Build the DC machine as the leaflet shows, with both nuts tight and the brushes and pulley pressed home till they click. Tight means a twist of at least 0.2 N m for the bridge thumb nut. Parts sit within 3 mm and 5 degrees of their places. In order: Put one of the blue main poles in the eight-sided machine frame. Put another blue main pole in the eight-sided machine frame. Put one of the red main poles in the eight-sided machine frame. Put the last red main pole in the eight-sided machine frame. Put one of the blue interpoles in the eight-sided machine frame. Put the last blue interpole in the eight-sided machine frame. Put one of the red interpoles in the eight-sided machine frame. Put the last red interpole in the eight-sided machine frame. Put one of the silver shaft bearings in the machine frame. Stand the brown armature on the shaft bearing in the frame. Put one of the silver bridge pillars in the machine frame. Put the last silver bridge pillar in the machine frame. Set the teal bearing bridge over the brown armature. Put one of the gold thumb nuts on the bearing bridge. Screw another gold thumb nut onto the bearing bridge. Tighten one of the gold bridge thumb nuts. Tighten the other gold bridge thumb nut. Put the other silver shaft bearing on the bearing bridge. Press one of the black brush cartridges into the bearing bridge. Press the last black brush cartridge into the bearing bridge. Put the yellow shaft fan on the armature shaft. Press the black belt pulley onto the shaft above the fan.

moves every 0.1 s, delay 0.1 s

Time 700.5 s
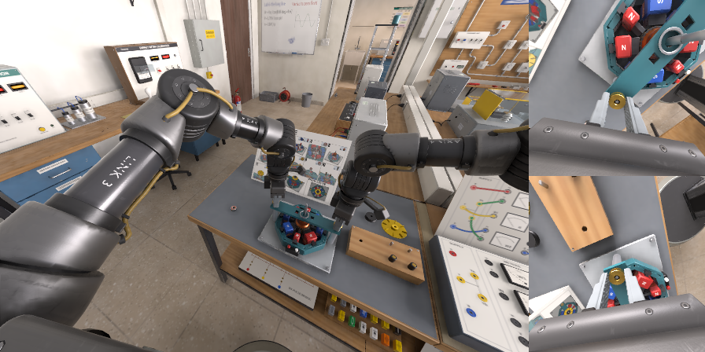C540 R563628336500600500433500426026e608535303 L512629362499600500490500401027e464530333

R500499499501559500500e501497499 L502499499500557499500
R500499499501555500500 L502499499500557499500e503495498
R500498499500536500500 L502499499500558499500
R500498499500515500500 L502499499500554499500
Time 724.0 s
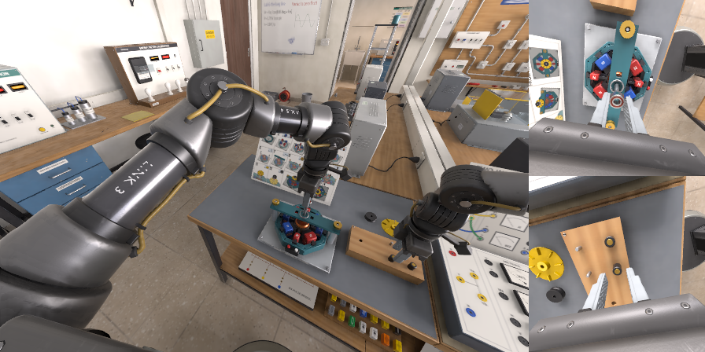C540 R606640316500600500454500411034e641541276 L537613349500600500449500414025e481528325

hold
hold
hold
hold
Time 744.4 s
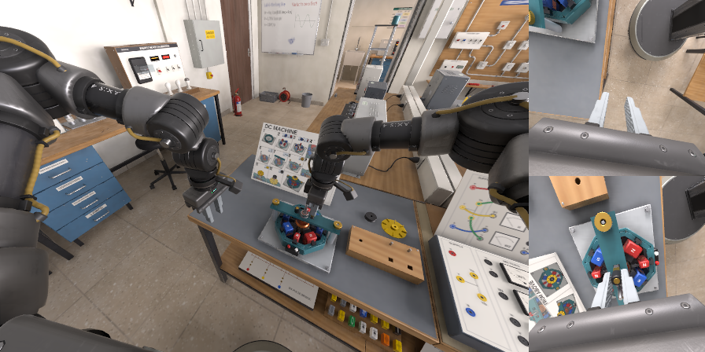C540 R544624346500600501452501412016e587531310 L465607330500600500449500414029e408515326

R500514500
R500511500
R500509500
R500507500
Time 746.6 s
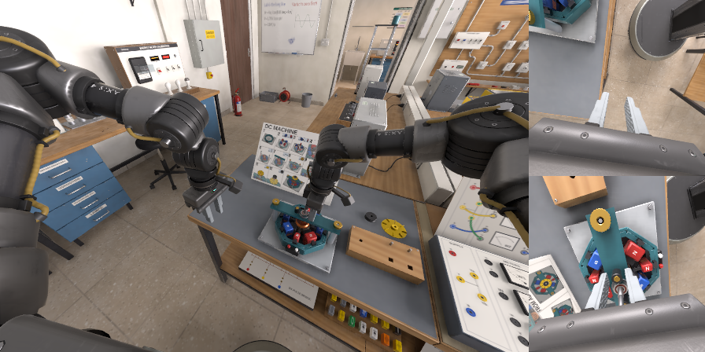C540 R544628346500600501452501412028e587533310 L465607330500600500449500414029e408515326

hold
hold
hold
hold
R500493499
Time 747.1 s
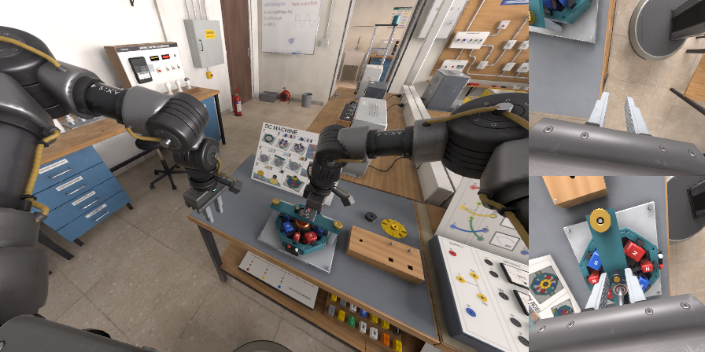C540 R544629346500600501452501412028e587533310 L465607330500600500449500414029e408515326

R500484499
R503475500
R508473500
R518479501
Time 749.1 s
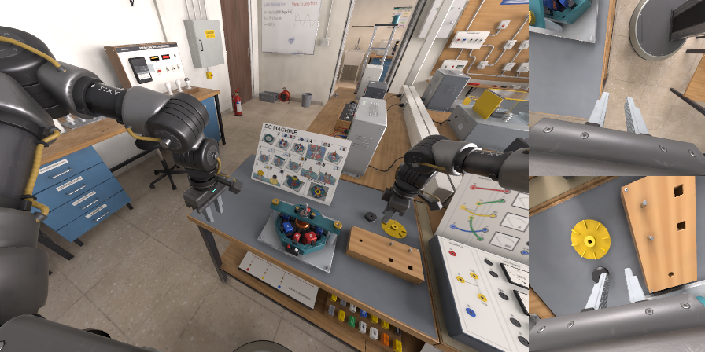C540 R617640351499600500444499417028e624544295 L464607330500600500449500414029e408515326

R538521503e501524501
R526520502e498519502
R514517501e497514502
R503511500e498508501
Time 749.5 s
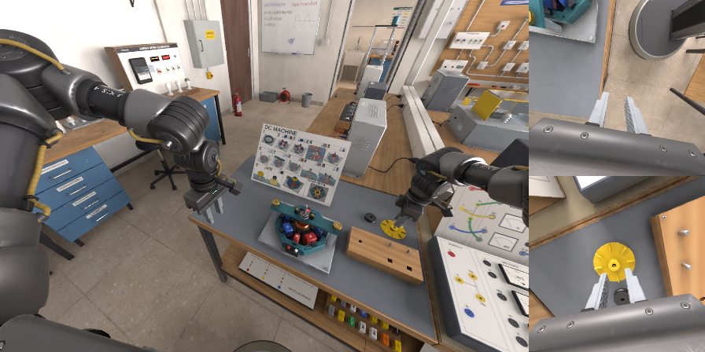C540 R633649352500600500443500418028e624555295 L464609330499600500449500414029e408516326

Re499501500 Le498501497
R499500500
hold
R501498501500501500500
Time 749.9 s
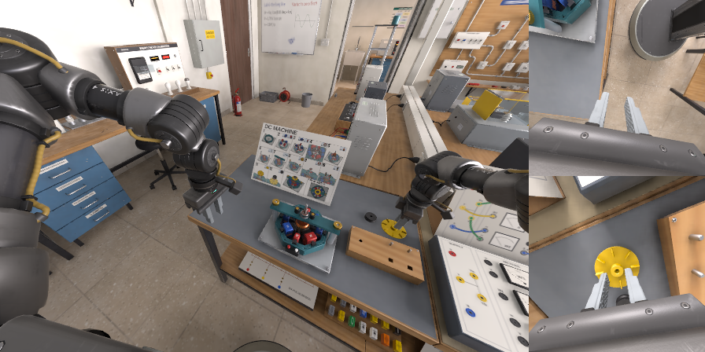C540 R634651352500600500443500418028e624555295 L465607330500600500449500414029e408515326

hold
hold
hold
hold
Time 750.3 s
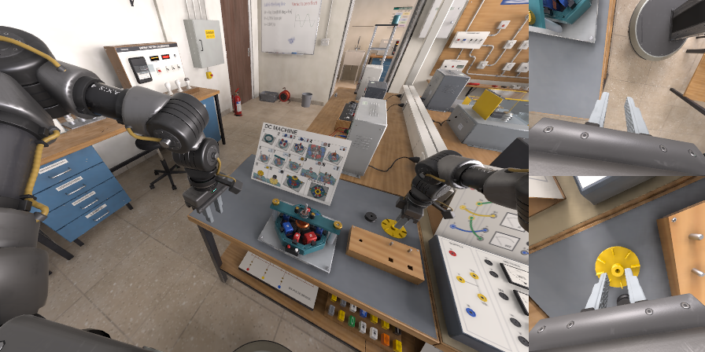C540 R634651352500600500442500418028e624555296 L465607330500600500449500414029e408515326

R499506499
R499512499
R499516499
R500514500
R500509500
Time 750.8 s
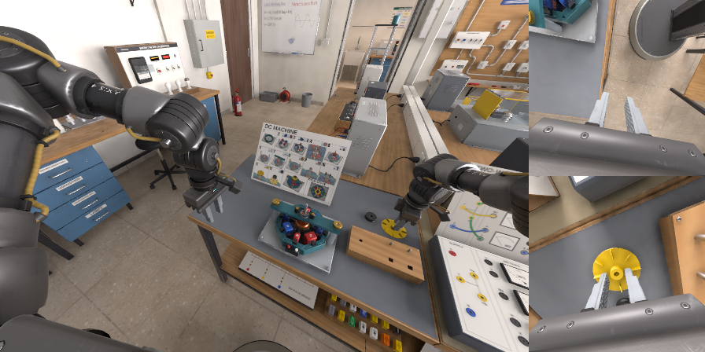C540 R633654352500600500442500418028e623558296 L465607330500600500449500414029e408515326

hold
hold
R500500499500500500471
hold
hold
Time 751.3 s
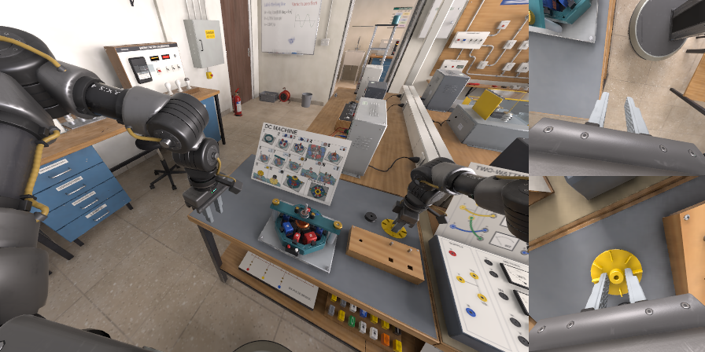C540 R633657352500600500442500418028e623560296 L465607330500600500449500414029e408515326

hold
hold
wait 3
R500492500
R498482500
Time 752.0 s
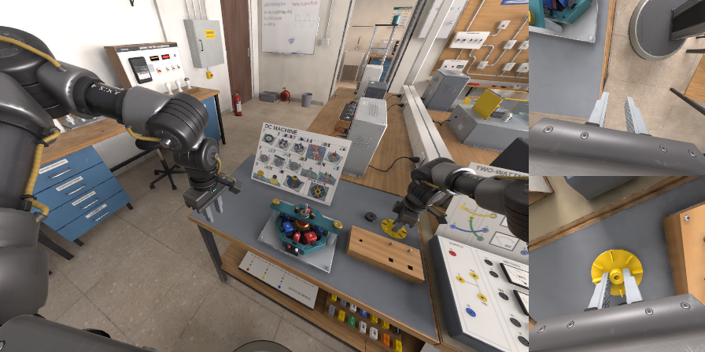C540 R633657352500600500442500418022e623560296 L465607330500600500449500414029e408515326

R491471500
R481466499
R467467499500499500500
R457471498499498500500
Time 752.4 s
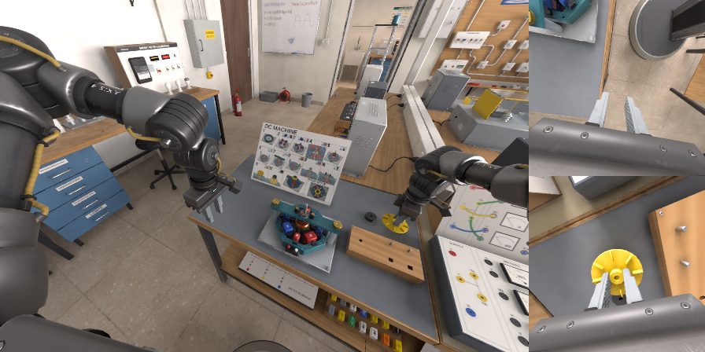C540 R628645351500600501442501418022e625553295 L464607330499600500449500414029e408515326

R452474498499498500500
R450475498500498500500e490479505
R450475498500498501500e489482506
R450476497499498501500e485483508
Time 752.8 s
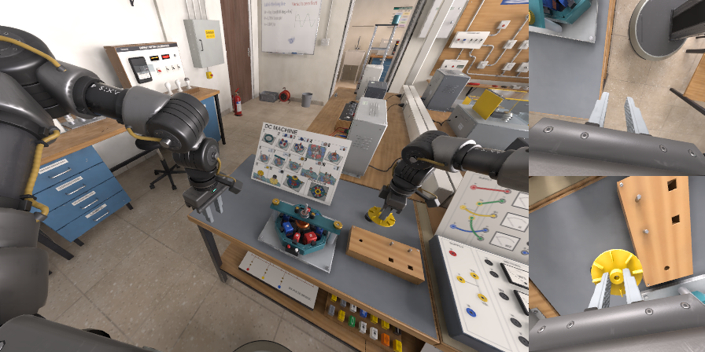C540 R609634351501600501444501417022e623544295 L465607330499600500449500414029e408515326

R449475498500498500500e480479510
R450476498500497500500e477476510
R450475498500497500500
R450475498499497501500e473478510
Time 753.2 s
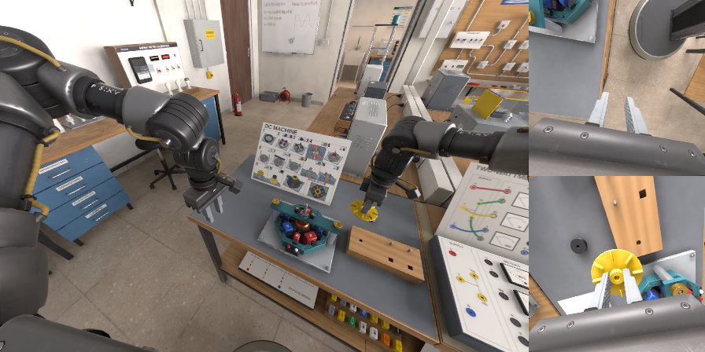C540 R589625350501600501447501415022e616536298 L465607330499600500449500414029e408515326

R450475498e469476510
R451476498500498500500e468478509
R450478498500497500500e468483509
R448478498500497500500e465481507
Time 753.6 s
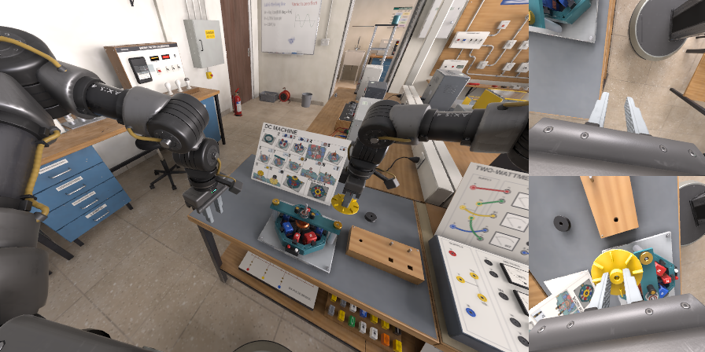C540 R565614349501600500451500413022e601525303 L465607330499600500449500414029e408515326

R448480498500498500500e461480506
R448484498500498500500e460485506
R454492498e466494507
R461500498500499501500
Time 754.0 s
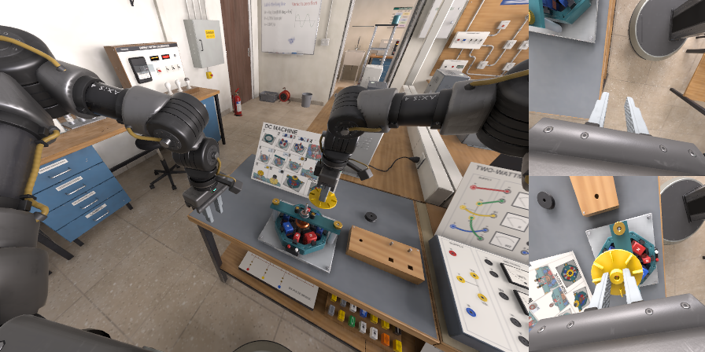C540 R545607349501600500453501412022e586519306 L465607330500600500449500414029e408515326

R476509499
R488513500500499500500
R496510500
hold
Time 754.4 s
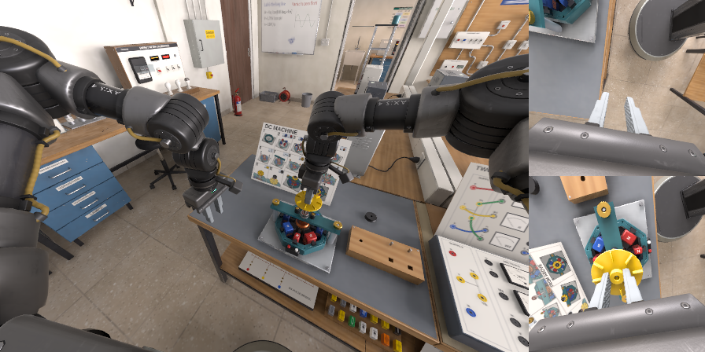C540 R538611348501600500454500411022e581522308 L465607330499600500449500414029e408515326

hold
hold
hold
hold
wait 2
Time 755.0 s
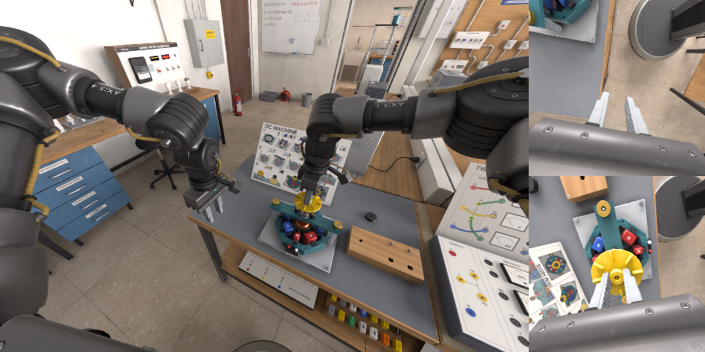C540 R538611348501600500454500411022e580522308 L465607330500600500449500414029e408515326

R500503500
R500506500500500501500
R500507500
R500507500
R500506500
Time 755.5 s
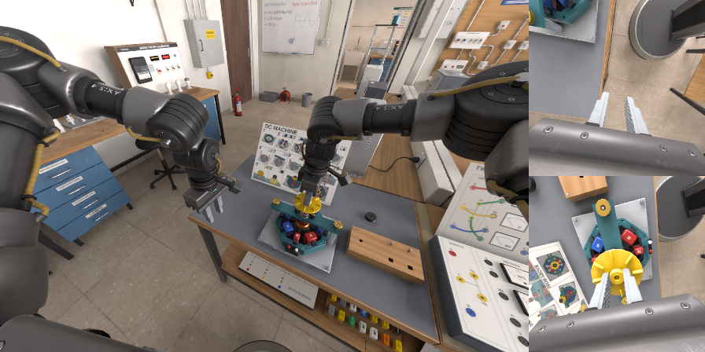C540 R538613349500600500454500411022e581524309 L465607330500600500449500414029e408515326

R500506500
R500507500
R500510500
R500512499
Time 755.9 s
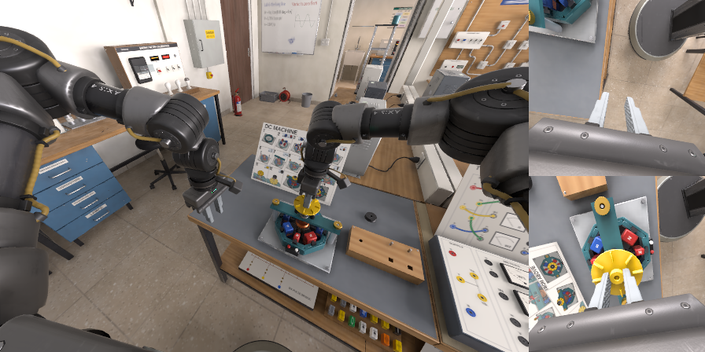C540 R538616349500600500454500411022e581526309 L465607330500600500449500414029e408515326

R500513499
R500511500
R500508500
hold
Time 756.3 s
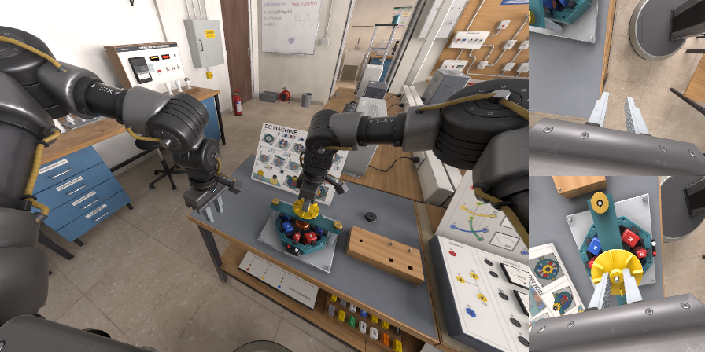C540 R538621349500600500454500411022e581529310 L465607330500600500449500414029e408515326

hold
hold
R501500500500500500510
R500500500500500500506
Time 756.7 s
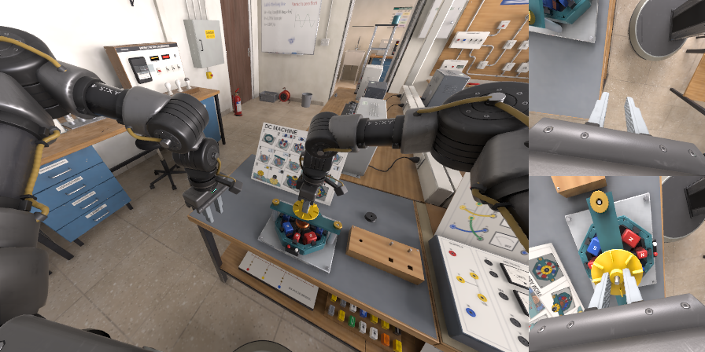C540 R538622349500600500454500411022e581530311 L465607330500600500449500414029e408515326

hold
hold
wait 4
R501492500
R501484500
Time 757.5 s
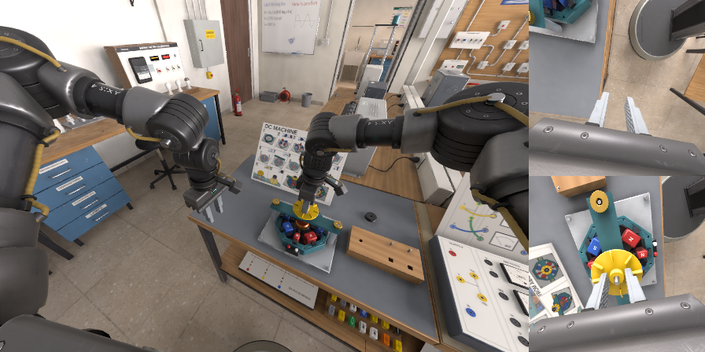C540 R538622349500600500454500411028e581529310 L465607330500600500449500414029e408515326

R501476500
R502473499e501480493
R508476501e505481492
R516485503500500500532
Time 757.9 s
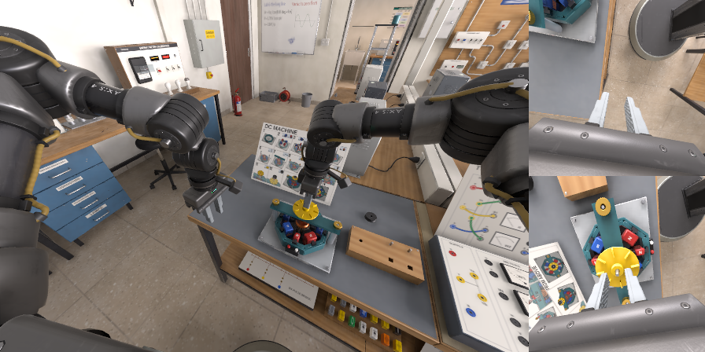C540 R538614349500600500454500411028e581524309 L465607330500600500449500414029e408515326

R528499506
R537511509500501500500
R543519510
R546522510500501500500
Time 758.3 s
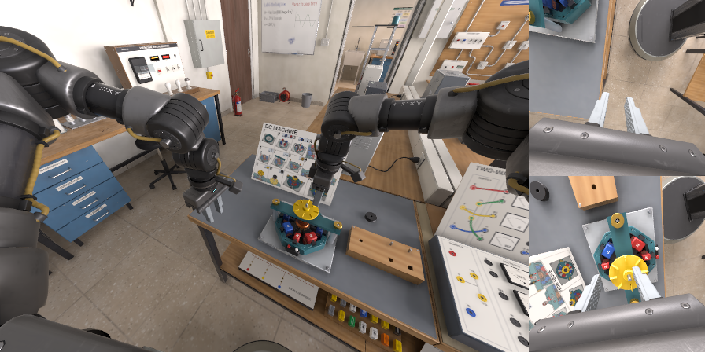C540 R548612351500600500454500411060e588523307 L465607330500600500449500414029e408515326

R547523509500502500500
R546523509e522514497
R546523510e519513497
R546523510500501499500
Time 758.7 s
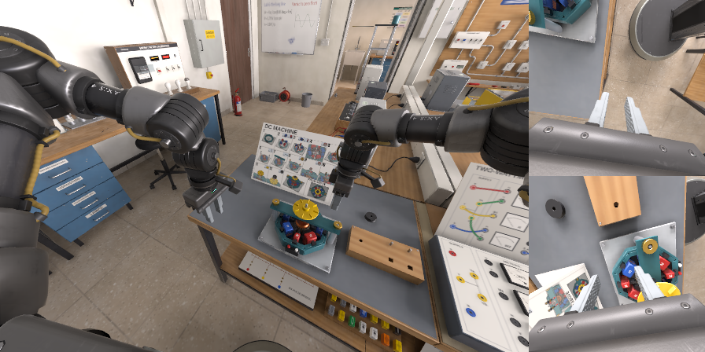C540 R567621355499600500452500412060e598529306 L465607330500600500449500414029e408515326

R546523510500502499500
R546524510e517524498
R546524510501501500500e517527498
R546524510e513528499
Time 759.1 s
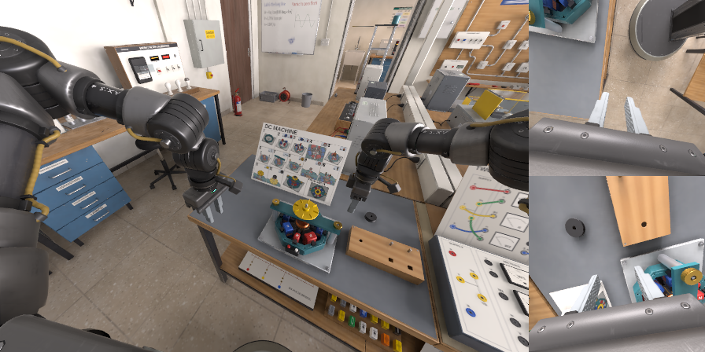C540 R586631359500600500451500413060e605536305 L465607330500600500449500414029e408515326

R547523510500502500500e506527501
R545523510e501528503
R541524509e498530504
R535525508e493532505
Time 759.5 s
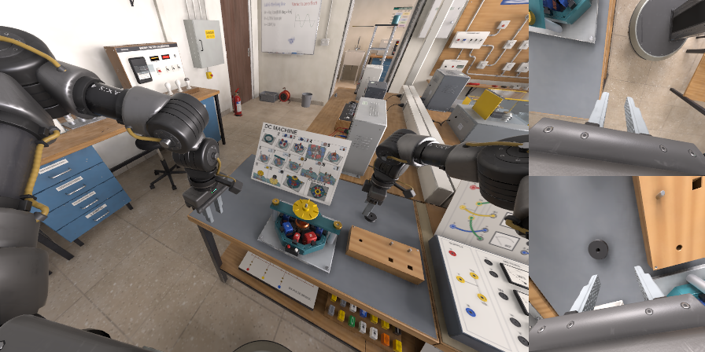C540 R605641363499600499449499414060e608548305 L464607330500600500449500414029e408515326

R523523505e491530504
R511517503
R503509501
R501503501
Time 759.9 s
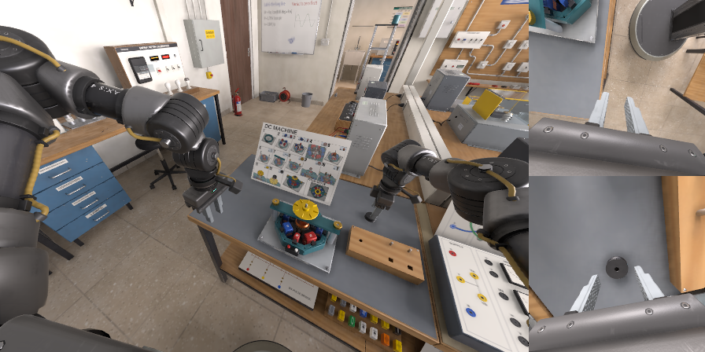C540 R615650365499600500449499414060e604559307 L464607330499600500449500414029e408515326

hold
R499500500
hold
hold
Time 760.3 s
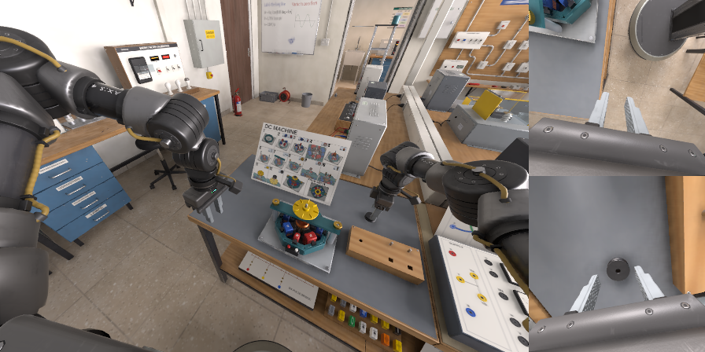C540 R616651365500600500449500414060e604560307 L465607330500600500449500414029e408515326

R500507499500501500500
R499514498
R499518499
R500515500
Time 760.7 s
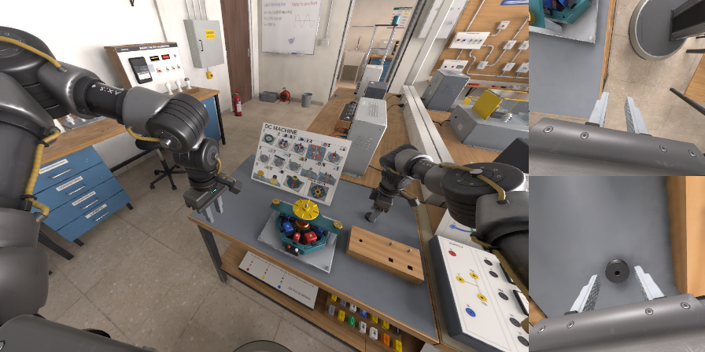C540 R615653365500600500448500414060e604562307 L465607330500600500449500414029e408515326

R500510500
hold
hold
R500500499500500500460
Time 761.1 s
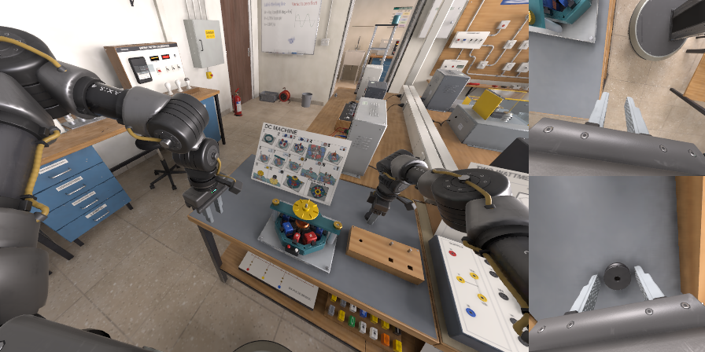C540 R615658365500600500448500414060e602566308 L465607330500600500449500414029e408515326

R500500500500500500460
R500500500500500500460
R500500500500500500460
R500500499500500500460
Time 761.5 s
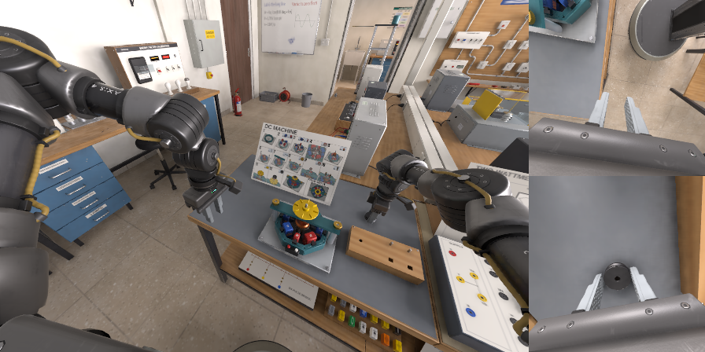C540 R615658365500600500448500414042e602566308 L465607330500600500449500414029e408515326

R500500499500500500490
R500500500500500500490
R500500500500500500490
R500500500
